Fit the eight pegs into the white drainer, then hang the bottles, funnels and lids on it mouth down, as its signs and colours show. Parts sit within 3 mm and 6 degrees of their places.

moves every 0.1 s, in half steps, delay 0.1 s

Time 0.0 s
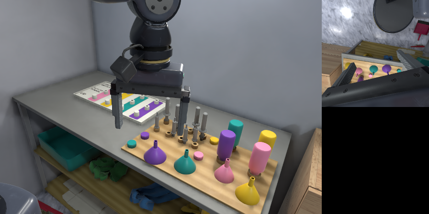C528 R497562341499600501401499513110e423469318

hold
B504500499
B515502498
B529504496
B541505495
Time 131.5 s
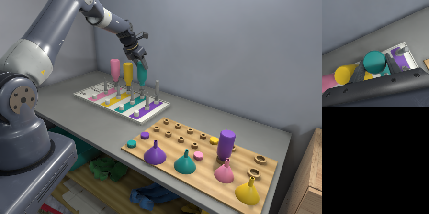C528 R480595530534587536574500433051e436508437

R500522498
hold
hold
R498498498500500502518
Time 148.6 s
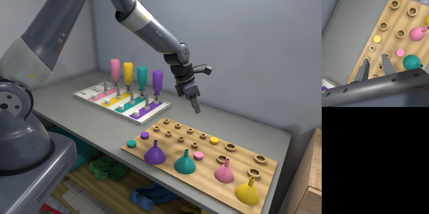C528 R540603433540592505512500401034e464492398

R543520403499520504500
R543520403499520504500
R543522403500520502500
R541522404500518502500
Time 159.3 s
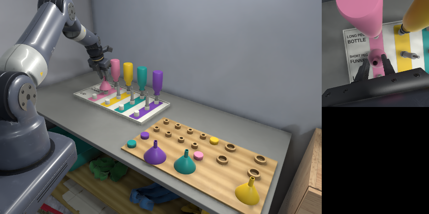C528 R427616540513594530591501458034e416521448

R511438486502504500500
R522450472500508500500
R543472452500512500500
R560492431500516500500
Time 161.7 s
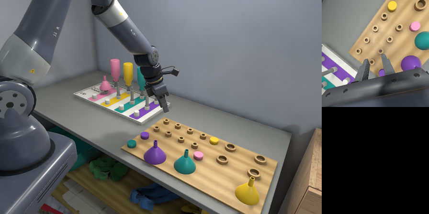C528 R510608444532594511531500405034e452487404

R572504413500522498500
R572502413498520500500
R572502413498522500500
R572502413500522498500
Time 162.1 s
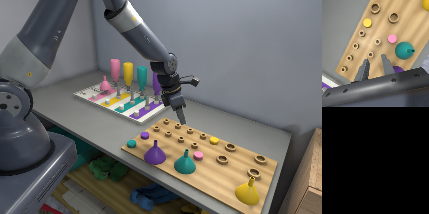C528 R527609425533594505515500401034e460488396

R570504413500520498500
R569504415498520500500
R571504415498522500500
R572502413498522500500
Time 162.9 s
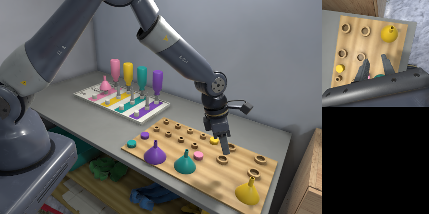C528 R558612387534594495483500401034e477498380

R564504420500520500500
R557506426500518498500
R540516449498512498500
R520524474498506500500
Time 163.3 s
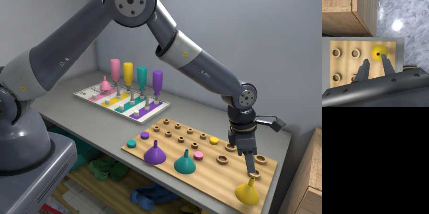C528 R572613371533594490470500405034e485506372

R508518491
hold
R498498502
hold
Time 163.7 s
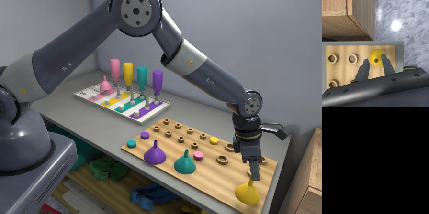C528 R574617369532594489468500405034e488510371

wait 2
R498498502
R495498503
R495500503
hold
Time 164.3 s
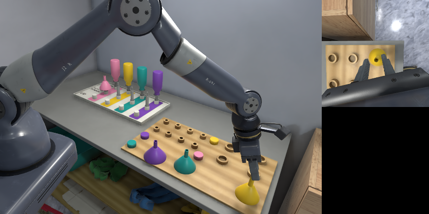C528 R574616369532594489468500405034e488510371

hold
hold
R498518500
R498538500502502498500
R500542500
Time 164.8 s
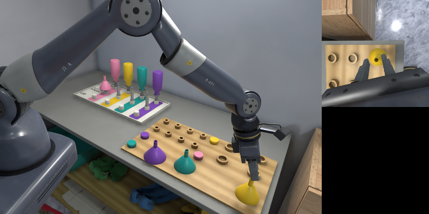C528 R574620369532594489468500405034e490512371

R500534500
R498518500
hold
hold
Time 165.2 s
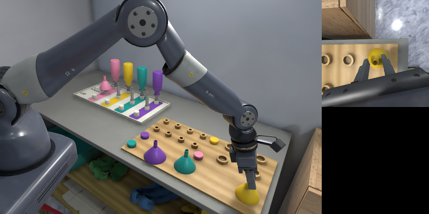C528 R574626369533594489467501405034e491515371

R500498502500498500478
hold
R498498500500500500500
hold
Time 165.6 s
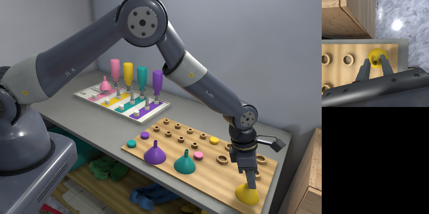C528 R574626369533594490468501405025e491515371

hold
hold
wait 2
R498482502
R494464507
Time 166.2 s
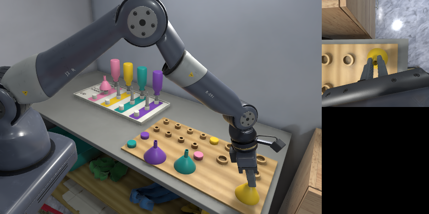C528 R574626369533594490468501405013e491515371

R478454526500494500500
R461454547500488500500
R447462566500484500500
R438474581500482500500
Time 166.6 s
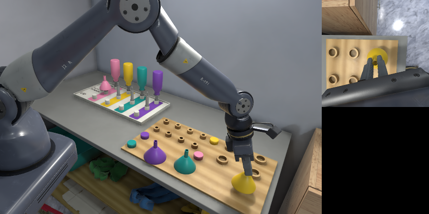C528 R568616376534594492474501404013e484504375

R432480588500480500500
R430484587500478500500
R431486585500478500500
R432486586500480500500
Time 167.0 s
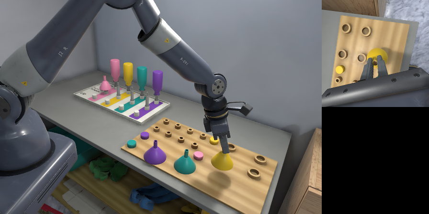C528 R555613393535594496487500401013e477498381

R430486589500480502500
R432488586500478502500
R432488586502478500500
R430486587502480500500
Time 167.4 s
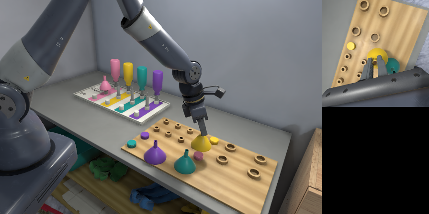C528 R541610412535594501503500400013e468492389

R432486588500480500500
R432486586500478500500
R432486586502478500500
R431486585502480500500
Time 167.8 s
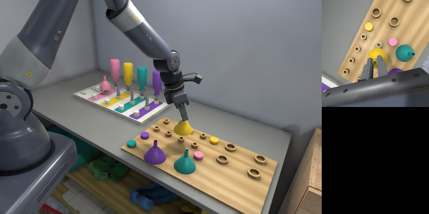C528 R526607431534594506519500402013e460488397

R430486587500480500500
R431488585500478502500
R430488587500478502500
R433486584500480500500
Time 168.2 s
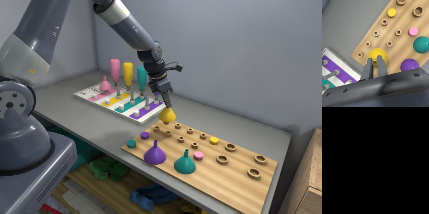C528 R510604450533594512534500406013e451486404

R432486586502480500500
R430486587502478500500
R433486584500478500500
R431486583500480500500
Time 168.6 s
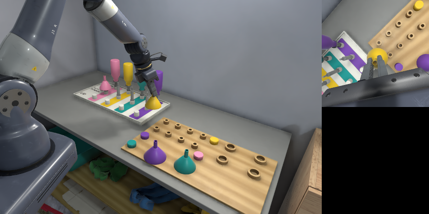C528 R495601469530594517548500413013e443486410

R431488585502480500500
R431488585502478502500
R432486586500478502500
R431486585500480500500
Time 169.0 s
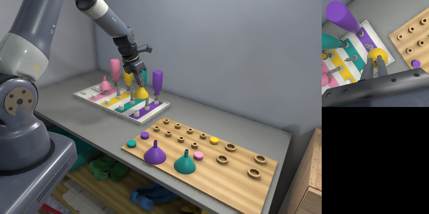C528 R480599488527594521562500421013e437489417

R431486585502480500500
R431486583502480500500
R431486585500478500500
R431488583500478500500
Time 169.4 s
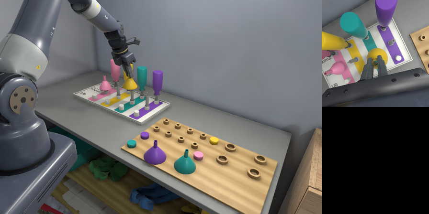C528 R463596509523594526575500433013e429495428

R437490576502480500500
R444496568502484500500
R461510547500488500500
R480520524500492500500
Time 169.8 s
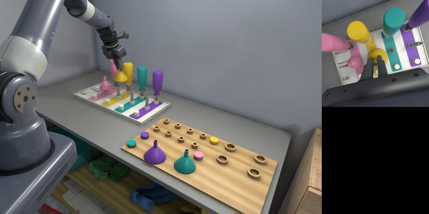C528 R450595525519594528583500444013e424502435

R492514509
R498504502
hold
hold
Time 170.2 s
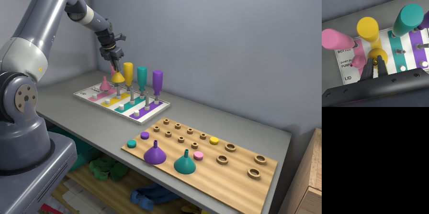C528 R448598528519594529584500446013e424504437

hold
hold
R503498497
R505498495
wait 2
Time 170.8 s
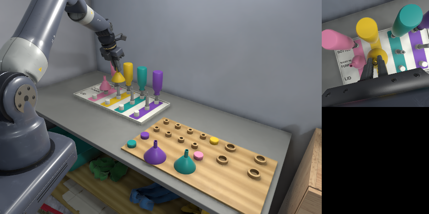C528 R448598527519594529584500446013e424503437

hold
R497516497
R497538497502500502500
R497552495
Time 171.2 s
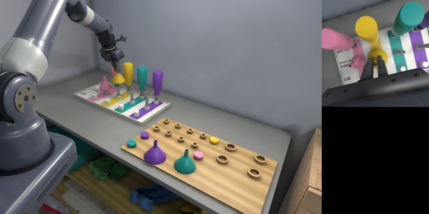C528 R448600527518594529584500446013e424504437

R501554496
R500550498
R500540498
R500530498
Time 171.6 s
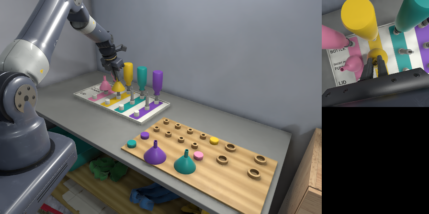C528 R448612527518594529584501446013e425509440

R500522498
hold
hold
R500498498
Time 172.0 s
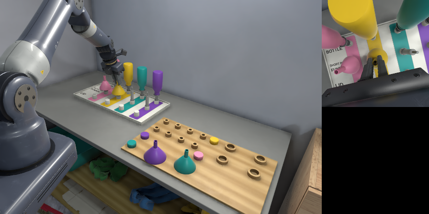C528 R448616527518594529584501446013e426511442

hold
R500498498500500500521
hold
hold
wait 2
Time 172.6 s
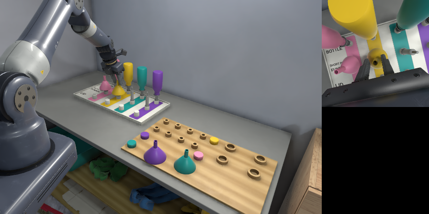C528 R448616527518594529584501446034e426511442

hold
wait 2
R500474498
R501452496
R508454483500504500500
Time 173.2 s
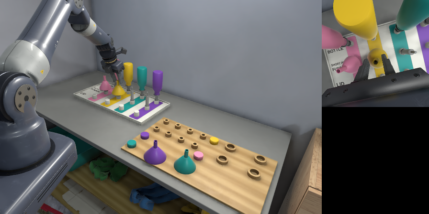C528 R448611527518594529584501446034e425509440

R520472465500508500500
R539488441500514500500
R553496417500520500500
R559502404500522500500
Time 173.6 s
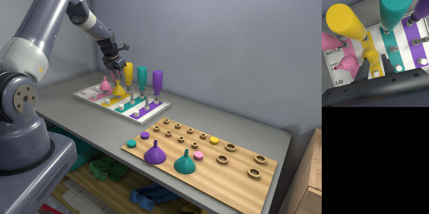C528 R454607517520594528580501440034e427503436

R560502402500522500500
R562504403500524500500
R559502404500524500500
R560502402498524500500
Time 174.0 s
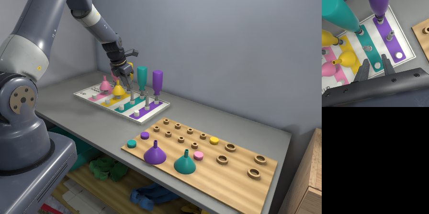C528 R467608497525594524568501427034e432495427

R559502404498522500500
R560504402500522500500
R560504402500522500500
R560504402498524500500
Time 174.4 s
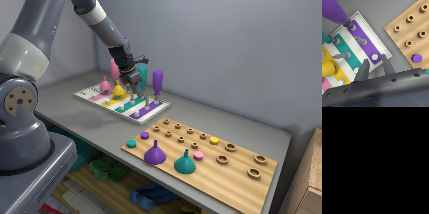C528 R480609476528594520554501416034e438489418

R560504402498524498500
R559502404498522498500
R560502402500522500500
R559504404500524500500
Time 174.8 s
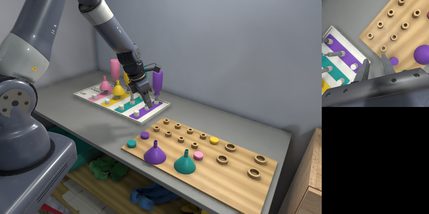C528 R493610455532594514539500408034e444486409

R560504402498524500500
R559502404498522500500
R557502406500522500500
R557504406500524500500
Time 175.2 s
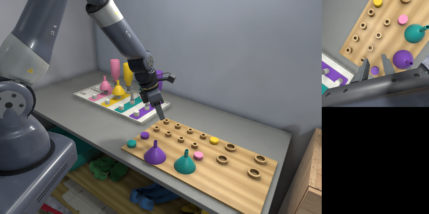C528 R507611434533594508522501403034e451485401

R557504404498524500500
R559502404498522498500
R559502404498522498500
R551502413498522500500
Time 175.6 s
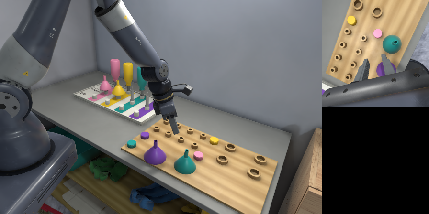C528 R520612413534594502505500400034e459486392

R545506424498518500500
R529516451500512500500
R516526475500506500500
R506520491
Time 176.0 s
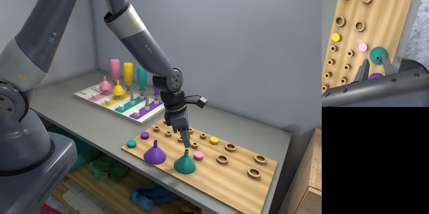C528 R528615399534594498493500400034e465488385

hold
hold
hold
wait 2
R498500502
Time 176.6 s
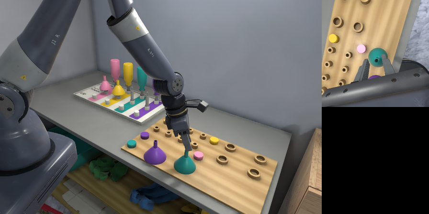C528 R529617399534594498493500400034e467490385

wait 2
R498498500
hold
R498502500
R498520500
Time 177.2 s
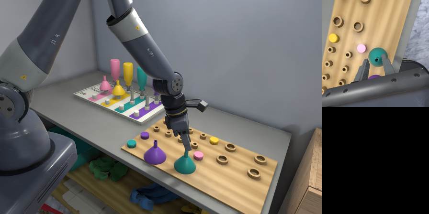C528 R528617399534594498493500400034e467489385

R498538500
R498542500
R498534500
R498518500
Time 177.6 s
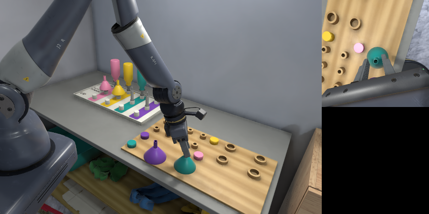C528 R528624399534594497493500400034e471493387

hold
hold
R500498500502500500478
hold
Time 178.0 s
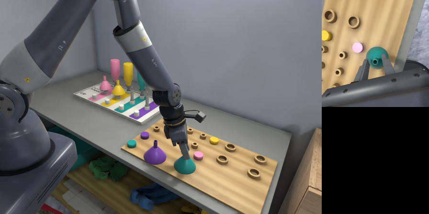C528 R528626399534594498493500400034e473495387

hold
hold
hold
R498500500500502500497
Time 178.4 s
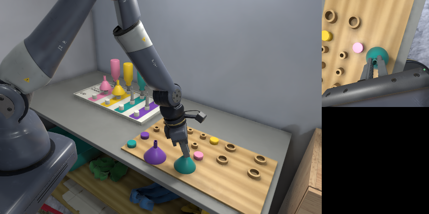C528 R528626399534594498493501400013e473495387

hold
R498500500500500500496
R500500500500498500508
hold
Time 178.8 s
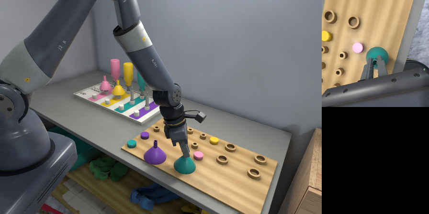C528 R528626399534594498493500400013e473495387

hold
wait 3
R498482500
R495464505
R487450524500496498500
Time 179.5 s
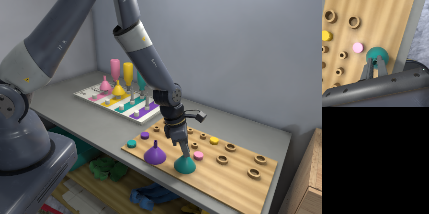C528 R528624399534594498493500400013e472494387

R476442544498490500500
R465446568498484500500
R455458586500480500500
R451468594502478500500
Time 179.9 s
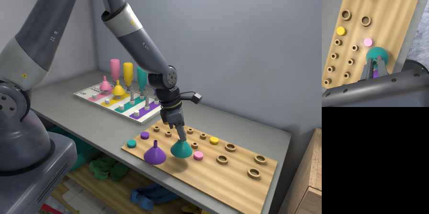C528 R523613408535594500500500400013e462487389

R450476598502478500500
R450482598500478500500
R448482599500476502500
R448482597502476502500
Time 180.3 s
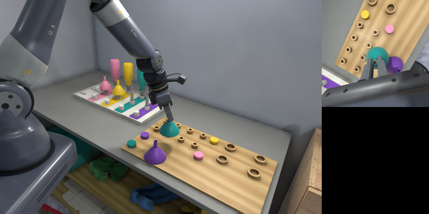C528 R512607429534594506517500401013e453484396

R448482599502476500500
R450484598500478500500
R448484597500478500500
R448482597502476500500
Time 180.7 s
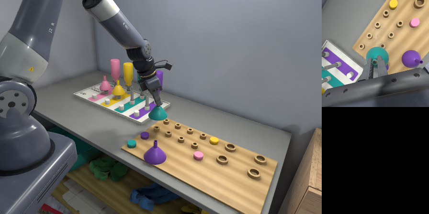C528 R501603451532594511534500406013e446484404

R448482597502476500500
R448482599502476500500
R448482597500478500500
R450482598500478500500
